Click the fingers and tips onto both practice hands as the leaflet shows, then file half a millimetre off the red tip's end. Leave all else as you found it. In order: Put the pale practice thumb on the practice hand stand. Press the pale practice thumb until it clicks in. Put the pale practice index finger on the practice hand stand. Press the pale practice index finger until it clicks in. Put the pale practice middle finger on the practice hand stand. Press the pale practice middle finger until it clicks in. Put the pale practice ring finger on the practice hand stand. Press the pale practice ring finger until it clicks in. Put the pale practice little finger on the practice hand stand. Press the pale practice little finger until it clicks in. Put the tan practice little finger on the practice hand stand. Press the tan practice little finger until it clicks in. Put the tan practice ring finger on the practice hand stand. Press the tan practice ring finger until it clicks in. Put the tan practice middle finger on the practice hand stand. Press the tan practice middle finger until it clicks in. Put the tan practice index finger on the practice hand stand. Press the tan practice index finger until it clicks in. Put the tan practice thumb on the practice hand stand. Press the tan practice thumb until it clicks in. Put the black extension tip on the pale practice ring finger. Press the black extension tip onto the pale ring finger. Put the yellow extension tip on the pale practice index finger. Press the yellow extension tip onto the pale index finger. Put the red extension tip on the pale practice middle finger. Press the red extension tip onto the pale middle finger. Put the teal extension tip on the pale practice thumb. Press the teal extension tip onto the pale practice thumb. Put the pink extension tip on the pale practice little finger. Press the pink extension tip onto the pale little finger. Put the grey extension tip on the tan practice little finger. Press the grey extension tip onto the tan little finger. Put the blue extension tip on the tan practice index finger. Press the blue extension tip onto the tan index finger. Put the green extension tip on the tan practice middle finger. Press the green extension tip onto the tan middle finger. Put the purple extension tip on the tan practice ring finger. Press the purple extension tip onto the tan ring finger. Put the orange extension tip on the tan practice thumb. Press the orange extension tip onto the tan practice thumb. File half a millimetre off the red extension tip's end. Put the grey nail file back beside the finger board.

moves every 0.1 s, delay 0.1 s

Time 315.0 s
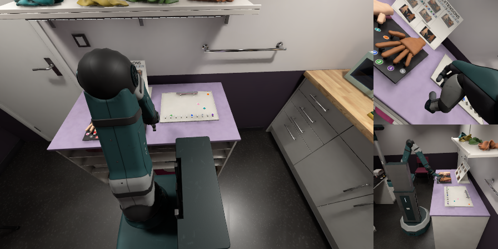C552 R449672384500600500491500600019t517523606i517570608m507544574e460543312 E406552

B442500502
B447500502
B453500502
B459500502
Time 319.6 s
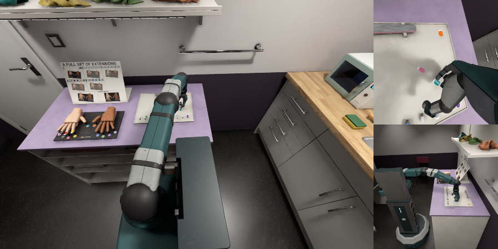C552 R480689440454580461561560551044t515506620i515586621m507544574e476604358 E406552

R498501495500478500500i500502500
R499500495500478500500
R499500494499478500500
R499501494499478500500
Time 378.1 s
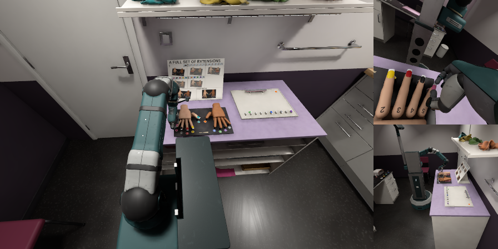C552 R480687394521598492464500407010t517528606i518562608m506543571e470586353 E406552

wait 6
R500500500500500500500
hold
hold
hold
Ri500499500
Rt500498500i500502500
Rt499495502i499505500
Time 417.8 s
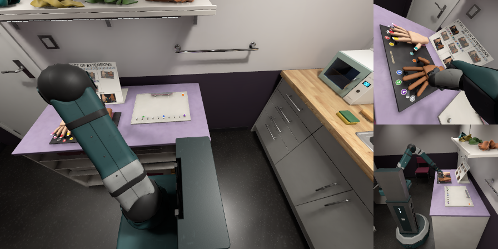C552 R375667388500600500440500580000t532557586i517556627m506544581e432553317 E406552

Rt491490497i500495499
Rt496496498i500496499m500500498
R500501499502500502500t498498499i501495499
R501501496505500504500
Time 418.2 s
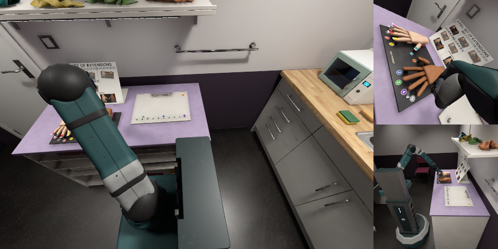C552 R374667388500600500440500580000t522546582i517551626m506544575e432553317 E406552

R502503492509499507500t499499499
R503506487515499511500
R504508484519499514500
R504508483520499516500
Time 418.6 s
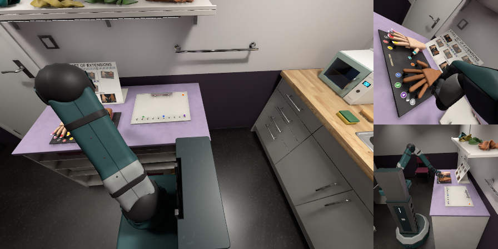C552 R375669384484597521441474576000t521544580i518547624m506544574e432552316 E406552

R503510484519499515500
R502514486517499513500
R500519490513499510500
R498524496507499506500
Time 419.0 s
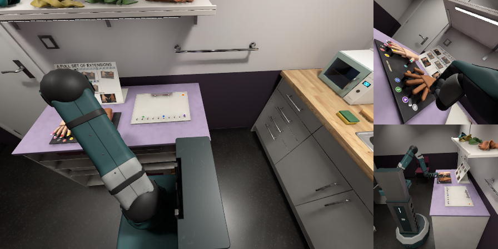C552 R376673380468585541447448567000t521544580i518547624m506544574e428557320 E406552

R497528500503500503500
R496528502
R497524502
R498517502
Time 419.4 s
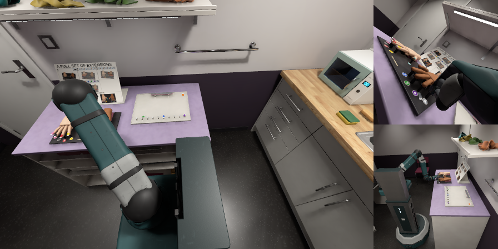C552 R374684380464582544449443564000t521544580i518547624m506544574e421569328 E406552

R499510501
hold
hold
hold
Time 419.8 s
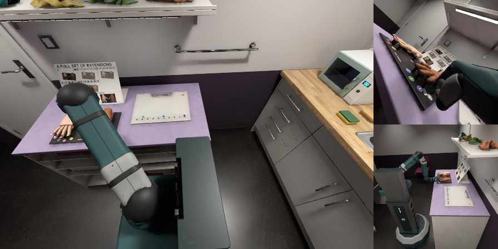C552 R374688380464582544449443564000t521544580i518547624m506544574e419574331 E406552

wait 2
R498502501
R497505503
R495508504500500500500
R495509504
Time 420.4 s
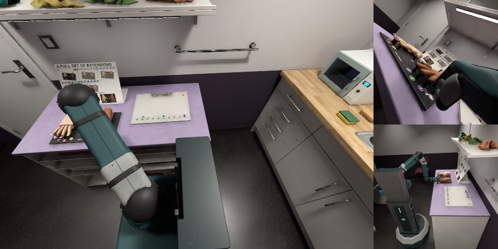C552 R373690381464582544449443564000t521544580i518547624m506544574e418575331 E406552

R497509503
R498507502
R499504500
R500503500
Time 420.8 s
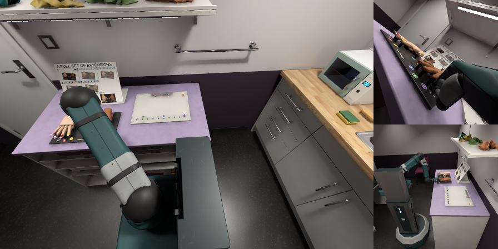C552 R372693382464582544448443564000t521544580i518547624m506544574e417578333 E406552

R500502500
hold
hold
hold
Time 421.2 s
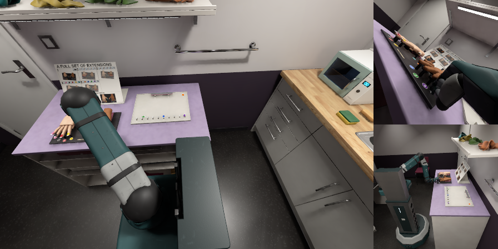C552 R372693382464582544449443564000t521544580i518548625m506544574e416579333 E406552

hold
R501501499i499501500
R502501498
R504501497
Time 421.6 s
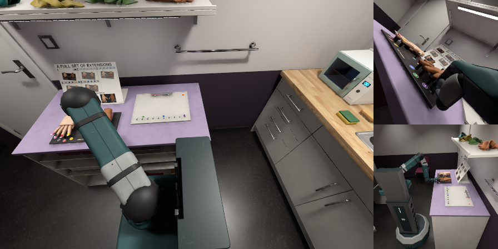C552 R372693382464582544449443564000t521544580i517548625m506544574e417579333 E406552

R506501496i499501500
R507501496
R506501496i499502501
R506500496
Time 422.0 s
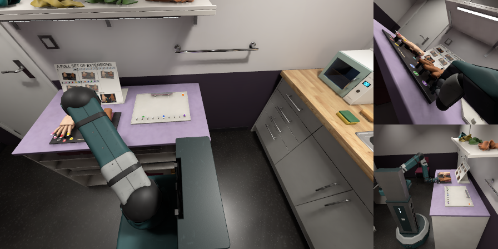C552 R374693380464582544449443564000t521544580i517548624m506544574e417579333 E406552

R506500496500500500500i499502500
R506500497i500499500
R505500497500500500500
R504500498i500498499
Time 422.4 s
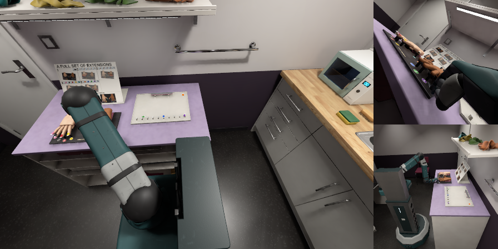C552 R377693379464582545449443564000t521544580i517549625m506544574e417579333 E406552

R502499499500500500500i500499500
R501497499
R500493500
R500488500
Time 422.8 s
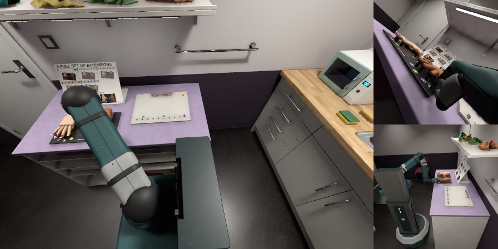C552 R377693378464582545449443564000t521544580i517548625m506544574e418578333 E406552

R500484500
R500485500
R500488500
hold
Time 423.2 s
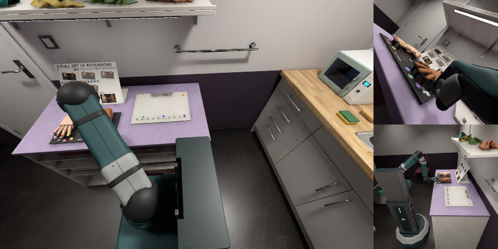C552 R377687378464582545449443564000t521544580i517548625m506544574e420572331 E406552

R500498500
hold
hold
hold
R498504503501500501500
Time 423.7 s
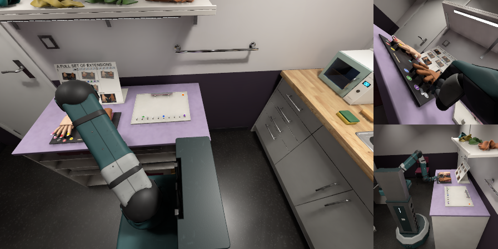C552 R377685378464582545449443564000t521544580i517548625m506544574e420571330 E406552

R495507506502500502500
R493510510503500502500
R492512512503500502500
R493511512
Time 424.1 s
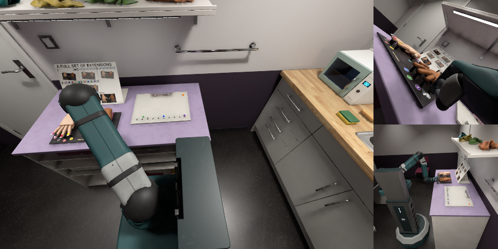C552 R375689381463580547450440562000t521544580i517548625m506544574e419575332 E406552

R495509510
R497507506
R499506503
R500504500500500500500
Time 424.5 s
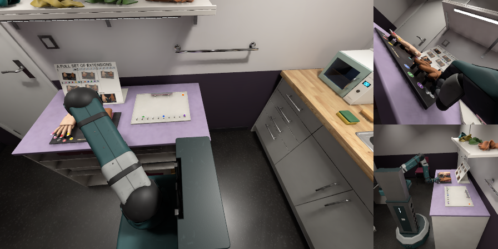C552 R373692385462579548451439562000t521544580i517548625m506544574e417580335 E406552

hold
R500500497
R499500496
R499500495500499500500
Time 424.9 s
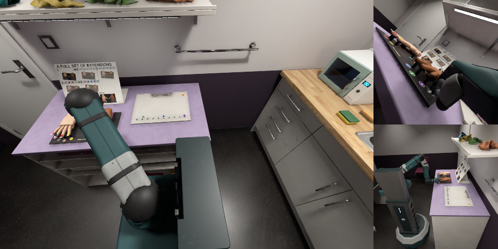C552 R373693384462579548451439562000t521544580i517548625m506544574e417581335 E406552

R499500495
R500500496
R500500497
hold
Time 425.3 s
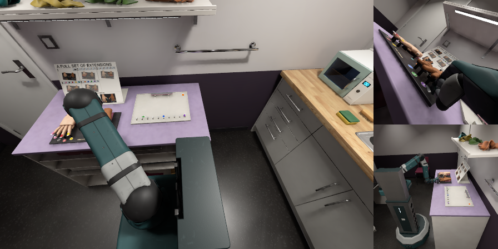C552 R373693382462579548450439562000t521544580i517548625m506544574e416581334 E406552

hold
hold
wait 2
R499500499
R499500498500500500500
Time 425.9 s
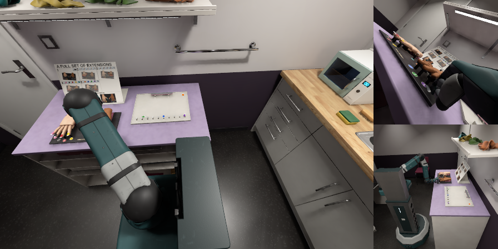C552 R373693382462579548450439562000t521544580i517548625m506544574e416581334 E406552

R500500496500499500500
R500500495
R499500495
R499500495
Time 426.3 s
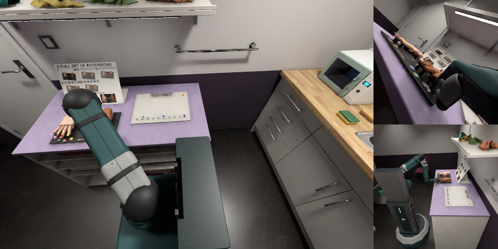C552 R372693381461579547450439561000t521544580i517548625m506544574e416581334 E406552

R499499496500499500500
R500499497
R500499499
R501498501
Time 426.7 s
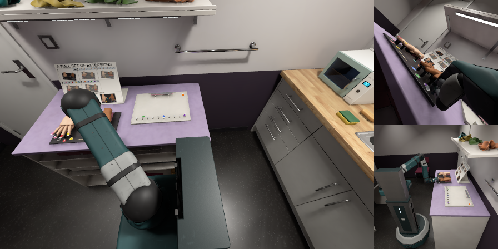C552 R372693379461579547449439561000t521544580i517548625m506544574e415581333 E406552

R503493501
R505488499500501500500
R507483496
R509480495499501500500
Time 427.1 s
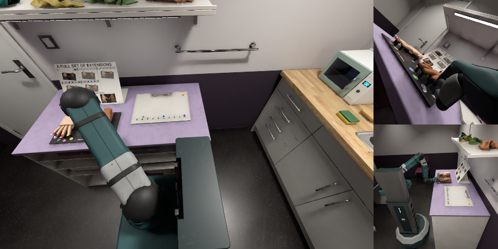C552 R373690379461579547450439561000t521544580i517548625m506544574e417578332 E406552

R508477496495501496500
R505476498490501491500
R502475501484500487500
R500475503479500483500
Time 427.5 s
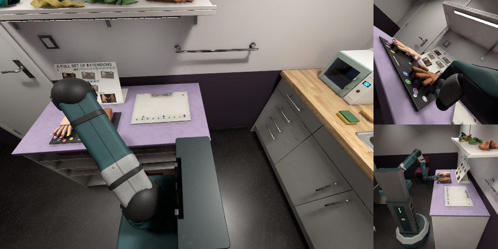C552 R377681377466584542447446566000t521544580i517548625m506544574e423565326 E406552

R499475504477500482500
R499477504478500482500
R499481503481500485500
R499486502486500489500
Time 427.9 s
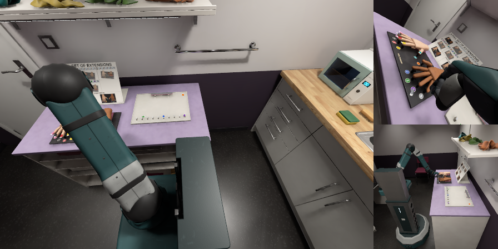C552 R377672378490599513438483577000t521544580i517548625m506544574e433550314 E406552

R500493501492500494500
hold
hold
hold
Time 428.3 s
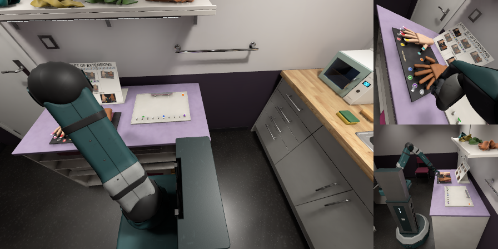C552 R377668378500600500438500578000t521544580i517548625m506544574e434549312 E406552

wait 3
Rt500500502i500503501
Rt499498518i498517504
Rt497481538i498537503
Rt495458540i498546500
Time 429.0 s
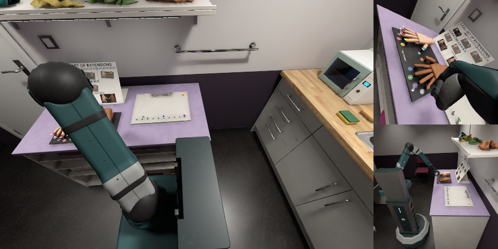C552 R377668378500600500438500578000t520544592i516558627m506544574e434549312 E406552

Rt496448523i500541495
Rt497463506
Rt499482498
Rt500493498
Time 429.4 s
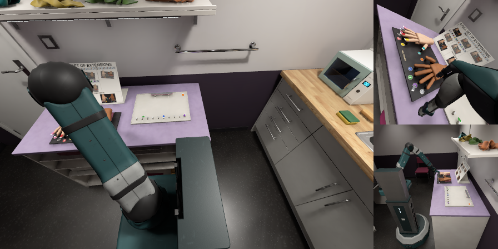C552 R377668378500600500438500578066t515491624i515601625m506544574e434549312 E406552

hold
hold
hold
R511500502500503501500t500504501i500499500
R524501504499507501500t500516501i500489500
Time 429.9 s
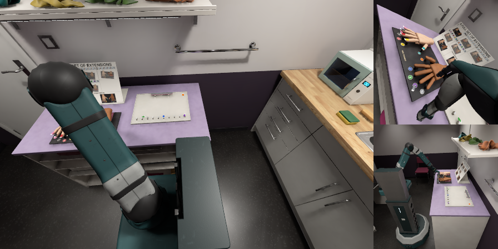C552 R377668378500600500438500578070t516488623i515601625m506544574e434549312 E406552

R542503508499513503500t500518497
R558504512498519504500t500515494i500493498
R568505514498523505500t500512486i500491487
R572505515498525506500t500510486i500488482
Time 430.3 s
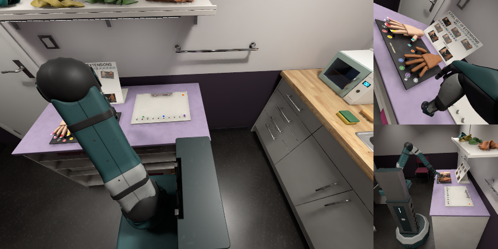C552 R394669381495600498453500588045t516507621i516590625m506544574e441547313 E406552

R575506515498527507500t501511489i501490485
R576506515499527507500t501511495i501491493
R573506514499526506500t500507498i501490499
R568505513499524505500i500495500
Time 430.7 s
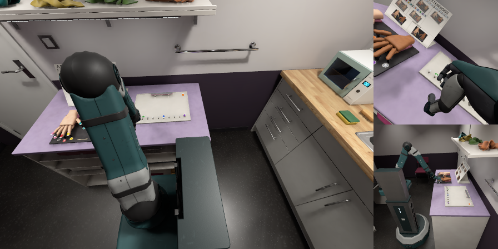C552 R423672386484599499490499600024t517520607i516575608m506544574e451545315 E406552

R557504512500519503500t501505500i501495500
R546503509500514502500t500499500i500498499
R532502506500509501500t501505498i502489496m500500498
R520501504501505500500t500501500i500498500m501500500
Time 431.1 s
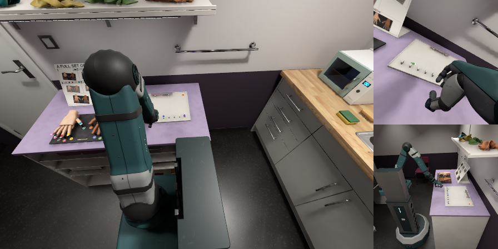C552 R446673391478597504519501598015t517526606i517568608m506544574e460546317 E406552

R510501502t501502500i500500501
Rt500504499i500497499m501500500
R502500500t501512496i502488495m500500497
Rt500500501i500501501m499500500
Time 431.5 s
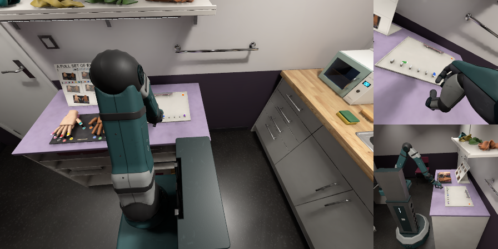C552 R451674392478597506523500597008t517530605i518562606m507544574e462546318 E406552

Ri499506503
hold
Rm500500501 B501500500
B506500500
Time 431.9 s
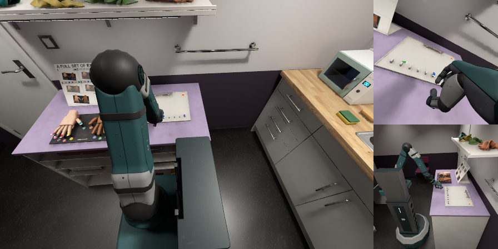C552 R451674392478597506523500597010t518529606i518565608m506544574e462546318 E406552

B514500500
B522500500
B529500500
B536500500
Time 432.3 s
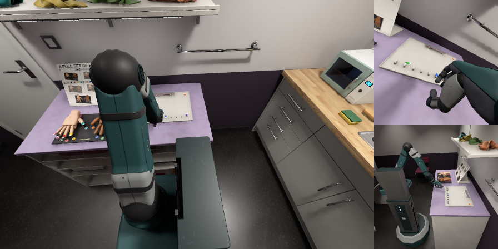C552 R451674392478597506523500597011t518529607i518565608m506543574e461546318 E406552

B542500500
B548500501
B553500501
B558500501
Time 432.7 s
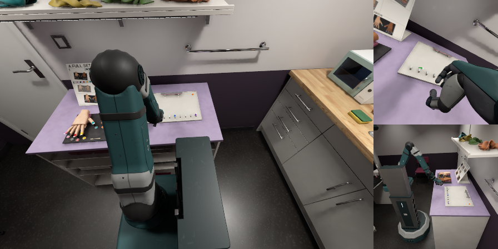C552 R451674392478597506523500597011t518529607i518565608m506543574e461546318 E406552

B562500500
B566500500
B569500500
B571500501
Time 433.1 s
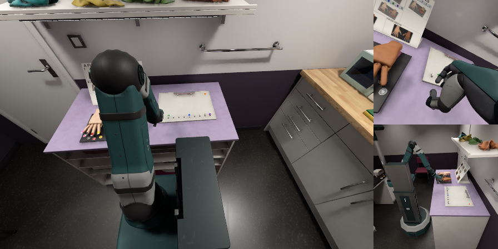C552 R451674392478597506523500597011t518529607i518565608m506543574e458546318 E406552

B572500501
B573500501
B572500500
B571500500
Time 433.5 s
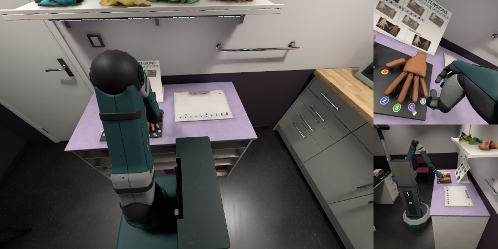C552 R451674392478597506523500597011t518529607i518565608m506543574e462546318 E406552

B569500501
B567500501
B564500501
B559500500
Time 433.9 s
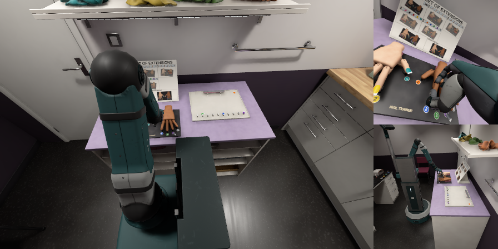C552 R451674392478597506523500597011t518529607i518565608m506543574e462546318 E406552

B554500500
B549500500
B544500500
B537500500
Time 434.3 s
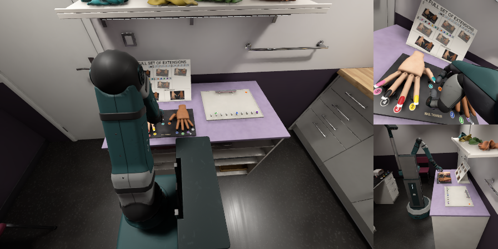C552 R451674392478597506523500597011t518529607i518565608m506543574e462546318 E406552

B530500500
B523500501
B516500501
B508500500
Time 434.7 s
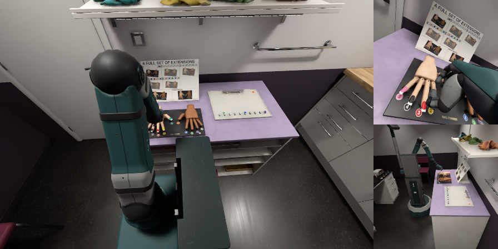C552 R451674392478597506523500597011t518529607i518565608m506543574e461546318 E406552

B502500496
B500500487
B500500474
B500500461
